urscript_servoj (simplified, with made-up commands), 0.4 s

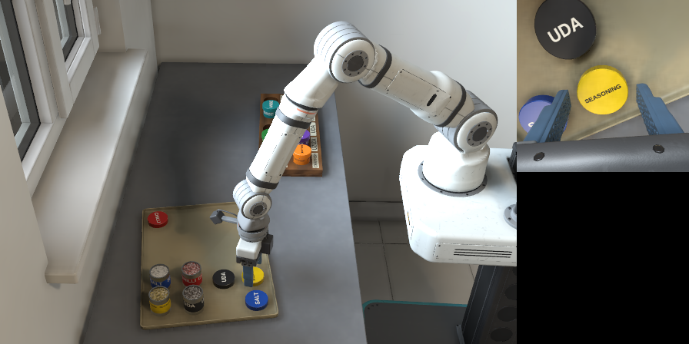R joints -24 49 106 0 25 36, 533 210 31, 0 0 -100, -20 -98 1, 66. Torso joints 530. Base. Camera 449 1318 1196, 5 -79 -62, -100 -7 0
servoj([-0.4182, 0.8557, 1.8475, -0.0047, 0.4442, 0.6244])
rq_move(103)
set_torso([0.530])
set_base([0.000, 0.000, 0.0000])

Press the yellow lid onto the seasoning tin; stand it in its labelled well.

servoj([-0.4159, 0.8820, 1.8374, -0.0042, 0.4287, 0.6216])
rq_move(196)
set_base([0.000, 0.000, 0.0001])
